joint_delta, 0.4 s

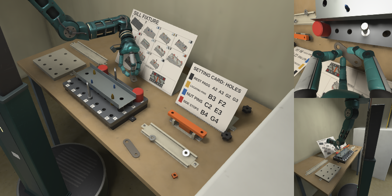R joints 30 21 68 -69 -103 -85, 314 -334 98, -35 -35 -87, 61 62 -49, 19, tips 0 -10 147, 18 11 153, -19 11 153. Torso joints 824. Base. Camera -496 -851 776, 66 36 -66, 48 -88 1

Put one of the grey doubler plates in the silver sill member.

R583441692457432377485i483490490m516491491 B500500500
